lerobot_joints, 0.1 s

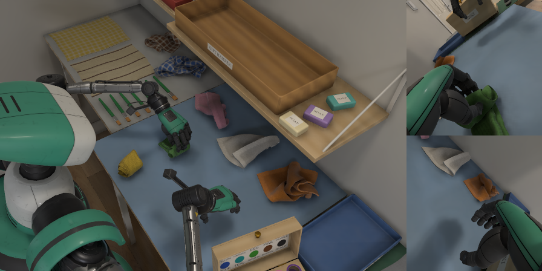R joints 70 78 -52 141 61 -77 55, 441 -208 129, 1 0 -100, 99 11 1, 60, tips 15 9 124, 21 84 125, 4 84 125, -13 85 121, -27 87 109. L joints 67 56 -60 99 111 -58 -56, 512 118 44, 3 -24 -97, -12 96 -25, 13, tips 15 -33 123, 21 -62 125, 4 -61 125, -12 -57 122, -28 -59 110. Torso joints 170. Base. Camera 79 -652 1092, 38 54 -75, 82 -57 1
{"right_j1.pos": 70.3, "right_j2.pos": 78.1, "right_j3.pos": -51.6, "right_j4.pos": 140.7, "right_j5.pos": 60.7, "right_j6.pos": -77.0, "right_j7.pos": 55.1, "right_grip.pos": 62, "right_thumb_x.pos": 15.2, "right_thumb_y.pos": 9.4, "right_thumb_z.pos": 124.3, "right_index_x.pos": 21.0, "right_index_y.pos": 84.2, "right_index_z.pos": 125.2, "right_middle_x.pos": 4.0, "right_middle_y.pos": 84.4, "right_middle_z.pos": 125.1, "right_ring_x.pos": -12.9, "right_ring_y.pos": 84.5, "right_ring_z.pos": 121.2, "right_little_x.pos": -27.2, "right_little_y.pos": 87.2, "right_little_z.pos": 109.2, "left_j1.pos": 66.9, "left_j2.pos": 55.8, "left_j3.pos": -59.9, "left_j4.pos": 99.4, "left_j5.pos": 111.2, "left_j6.pos": -58.1, "left_j7.pos": -56.0, "left_grip.pos": 13, "left_thumb_x.pos": 15.1, "left_thumb_y.pos": -33.5, "left_thumb_z.pos": 123.3, "left_index_x.pos": 21.2, "left_index_y.pos": -61.9, "left_index_z.pos": 124.7, "left_middle_x.pos": 3.8, "left_middle_y.pos": -60.8, "left_middle_z.pos": 125.0, "left_ring_x.pos": -12.3, "left_ring_y.pos": -57.4, "left_ring_z.pos": 122.1, "left_little_x.pos": -27.9, "left_little_y.pos": -58.6, "left_little_z.pos": 109.6, "t1.pos": 170.1, "forward.pos": 0.0, "left.pos": 0.0, "turn_left.pos": 0.0}

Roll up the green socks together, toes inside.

{"right_j1.pos": 70.0, "right_j2.pos": 78.1, "right_j3.pos": -51.8, "right_j4.pos": 140.7, "right_j5.pos": 60.4, "right_j6.pos": -76.8, "right_j7.pos": 55.2, "right_grip.pos": 62, "right_thumb_x.pos": 15.2, "right_thumb_y.pos": 9.3, "right_thumb_z.pos": 124.3, "right_index_x.pos": 20.9, "right_index_y.pos": 83.9, "right_index_z.pos": 125.1, "right_middle_x.pos": 4.0, "right_middle_y.pos": 84.8, "right_middle_z.pos": 125.1, "right_ring_x.pos": -12.9, "right_ring_y.pos": 84.6, "right_ring_z.pos": 121.1, "right_little_x.pos": -27.2, "right_little_y.pos": 87.2, "right_little_z.pos": 109.2, "left_j1.pos": 61.4, "left_j2.pos": 57.5, "left_j3.pos": -57.1, "left_j4.pos": 97.9, "left_j5.pos": 120.9, "left_j6.pos": -54.5, "left_j7.pos": -66.0, "left_grip.pos": 1, "left_thumb_x.pos": 15.2, "left_thumb_y.pos": -37.4, "left_thumb_z.pos": 122.3, "left_index_x.pos": 21.1, "left_index_y.pos": -59.4, "left_index_z.pos": 123.9, "left_middle_x.pos": 3.9, "left_middle_y.pos": -59.8, "left_middle_z.pos": 124.9, "left_ring_x.pos": -12.2, "left_ring_y.pos": -57.6, "left_ring_z.pos": 122.0, "left_little_x.pos": -27.9, "left_little_y.pos": -59.1, "left_little_z.pos": 109.6, "t1.pos": 171.7, "forward.pos": -0.2, "left.pos": 0.2, "turn_left.pos": 0.0}
